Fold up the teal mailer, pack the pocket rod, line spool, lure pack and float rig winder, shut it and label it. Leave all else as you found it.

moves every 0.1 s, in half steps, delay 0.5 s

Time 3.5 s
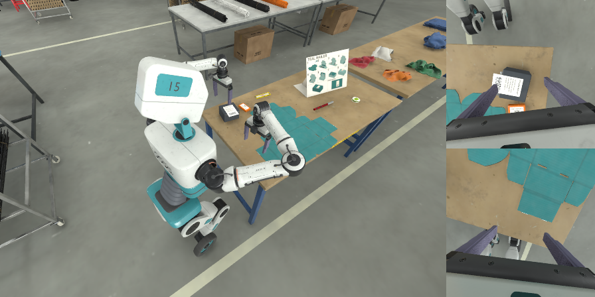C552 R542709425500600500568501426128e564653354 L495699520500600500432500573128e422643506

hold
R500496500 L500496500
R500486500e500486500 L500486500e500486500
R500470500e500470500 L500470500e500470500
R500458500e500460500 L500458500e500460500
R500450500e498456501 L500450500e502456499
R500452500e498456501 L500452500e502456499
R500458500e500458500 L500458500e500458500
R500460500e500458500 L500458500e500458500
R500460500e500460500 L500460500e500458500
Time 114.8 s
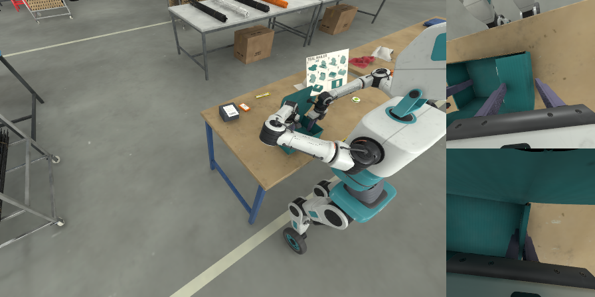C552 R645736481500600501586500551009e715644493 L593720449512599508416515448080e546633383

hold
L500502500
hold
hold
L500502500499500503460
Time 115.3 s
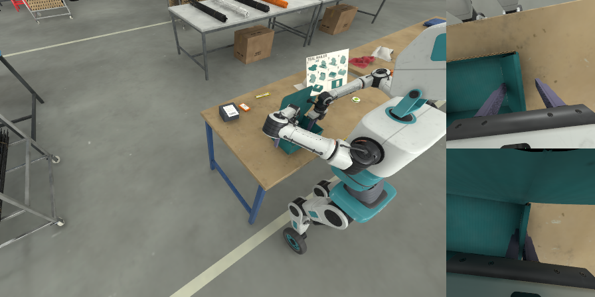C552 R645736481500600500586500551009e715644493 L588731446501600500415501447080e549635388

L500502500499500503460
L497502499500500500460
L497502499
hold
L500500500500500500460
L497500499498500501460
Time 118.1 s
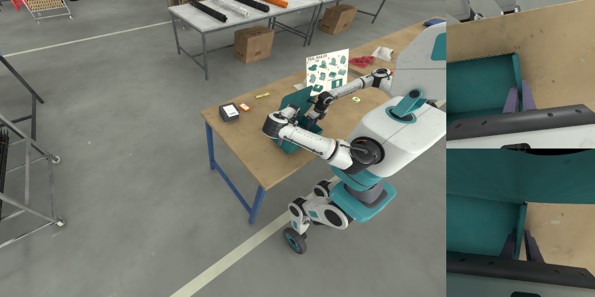C552 R646736482500600500586500551023e716644493 L587729445499600500415499448009e549634388

R498412494498508501500 L501508497
R492446486494530502500
R488474479491546504500
R487488477489556506500
R486494475488560507500
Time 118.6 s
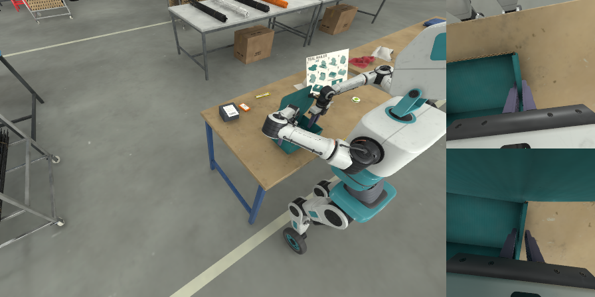C552 R645720481500600500586500552024e718635493 L587730446500600500415500447009e549635388

R486494475488560507500e513498500
R485494476488560507500e513498500
R485494476488560507500e513502500
R485496476488562507500e517500500
R485496478488562507500e515498499
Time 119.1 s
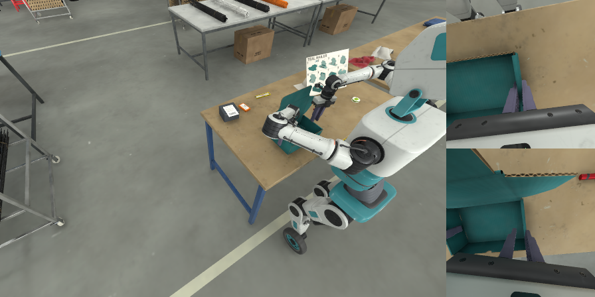C552 R643709476495600494598506517024e720633493 L588730446500600500415500447009e549635388

R485494478488560507500
R485494478488560507500
R485494478488560507500
R486494480488560507500
R486494480488562507500
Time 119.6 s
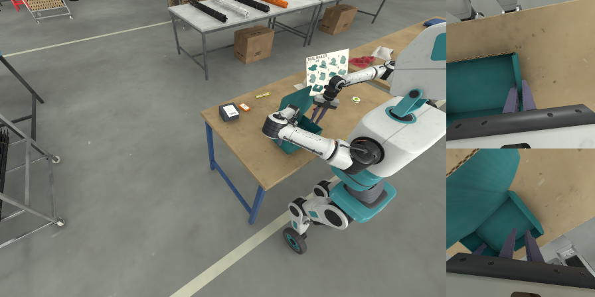C552 R639707469483598489590511458024e723632493 L588730446500600500415500447009e549635388

R486494480488562507500e497492499
R484494480488560507500e491492499
R486494480488560507500e489492500
R490494485491548505500e487498500
R495498493496524501500e494500502
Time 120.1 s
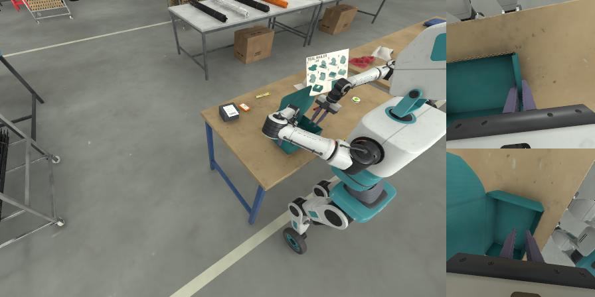C552 R635705463471595491552508415024e726633493 L588730446500600500415500447009e549635388

R499502498498506501500
hold
hold
hold
R499500503
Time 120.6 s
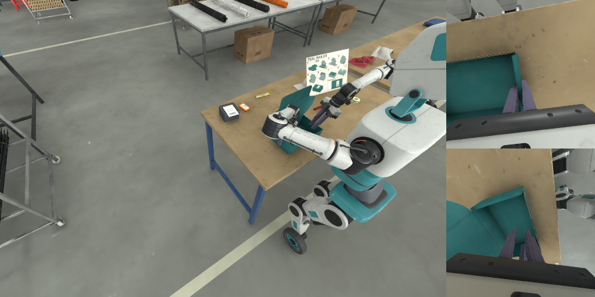C552 R632704458463593499504500400024e723631493 L588730446500600500415500447009e549635388

R499498503
hold
hold
hold
R462502478499500509496
R425502454499500520500
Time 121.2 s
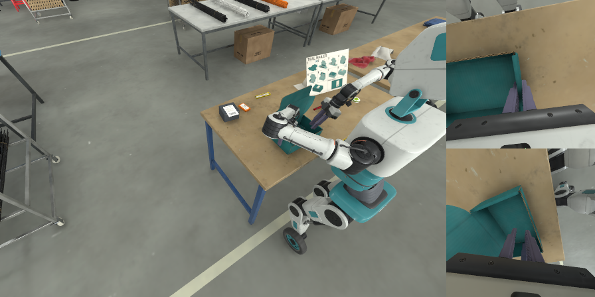C552 R632704458463593499503500400024e723631493 L588730446500600500415500447009e549635388

R413504445500500523500e432518502
R414504447500500523496e431520498
R414504447498500524500e429530493
R414506447499500526496e432542489
R418516447499500530500e442560488 Le501506502
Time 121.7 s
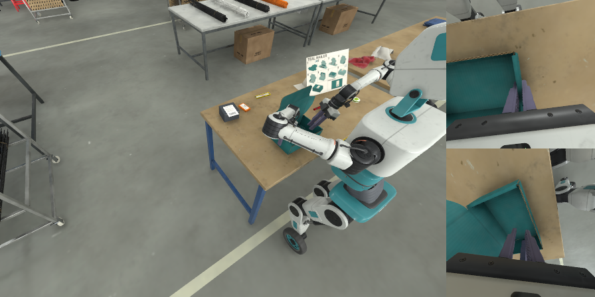C552 R624704453456590498503500400020e717633493 L588730446500600500415500447009e549635388

R427526453499500530497
R455534470499500520500
R481540488499500509497
R497536499 L499512498
R506528504501500502500 L499514498
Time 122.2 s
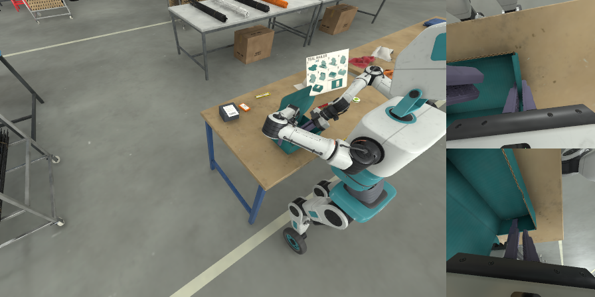C552 R600706439437577498503500400012e698643491 L588730446500600500415500447009e549635388

R509528507 L500516500
R512536508 L500518500
R512544510e506512500 L500520500
R515552511 L498522501502500499506
R515552511 L498522501
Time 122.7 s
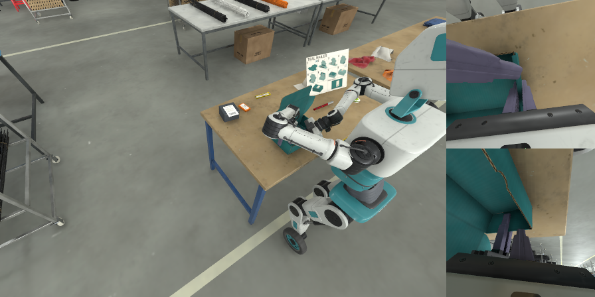C552 R594713434429570498503500400000e695655489 L588731446500600500415500447009e549635388

L497526499
R515552511 L499528498499500498500
L499528498
L499526498
hold
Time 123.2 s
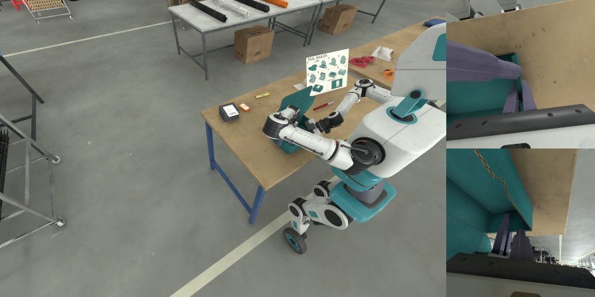C552 R594714435425566497504500400000e698657489 L588731446499600501415500447009e549635388

hold
hold
R507520508 L499512498
R501492504 L500504500
R501488502 L500502500
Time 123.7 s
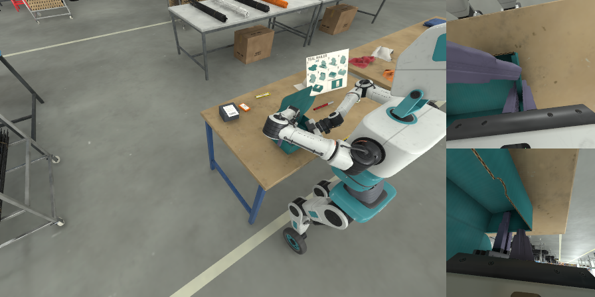C552 R594714435425566496504500400000e698658489 L587732446499600501415500447010e549636389

R500490500e487474500
Re494486500
hold
hold
L499502498
R503498503500498500526 L499502498498500501517
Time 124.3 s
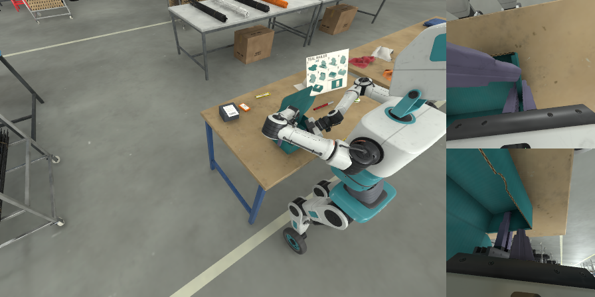C552 R595712435429570498503500400000e695653489 L587732446500600501415500447009e549636388

R523482517501492497500
R549466533502486493500 L500496500
R571470548502480489500e587424521 L500466500499500498500e503498501
R587484555503472486500e601420513 L500432500e496466484
R593490559504470483500 L499420498e499450485
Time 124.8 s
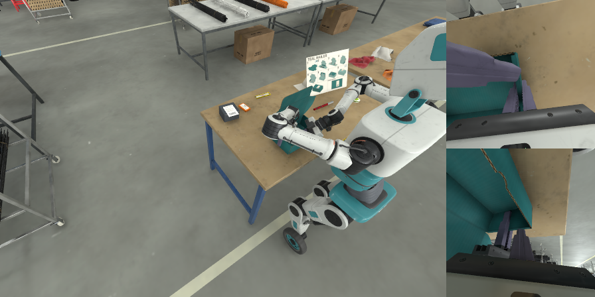C552 R595712435430571497504500400000e695652489 L587732446500600501415500447009e549636388

R592490562504470483500 L500420500
R591490560503470484500 L500420500
R591490560503470484500 L500426500
R593490561504468483500 L502454499
R588490557503470486500
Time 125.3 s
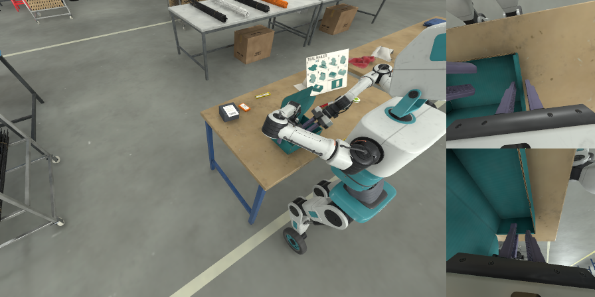C552 R614705448439578486524502403026e719633493 L587720446500600501415501447026e548629385

R555494533501482491500
R519500510
hold
R500502500501500497500
hold
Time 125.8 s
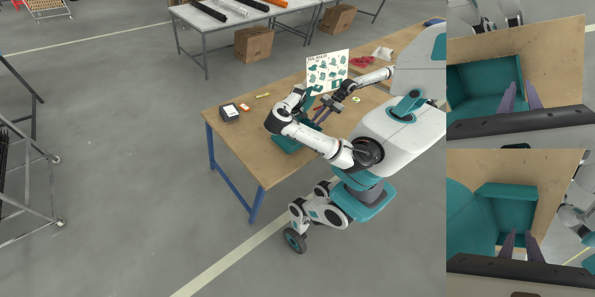C552 R639702464455586474550501414026e743630489 L588705446500600501415501447026e548623383

hold
hold
hold
hold
hold
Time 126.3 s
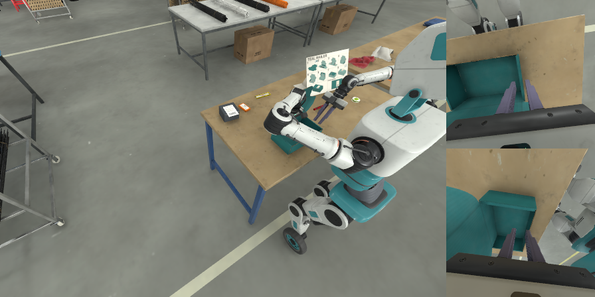C552 R641702466458587474553500415026e744630488 L587705446500600500415500447026e548623383

L497500499
hold
L500500500
hold
R502504506506484498508 L506500500499488498474
R503508514516458496500 L517500500499462492500
R504510518522440496500 L526500501501446487500
R505510519523434493500 L529500502501440487500e496498491
R506510521523434493500e448488509 L529498502501440487500e500492494
R505510524524434495500 L529498502501442487500
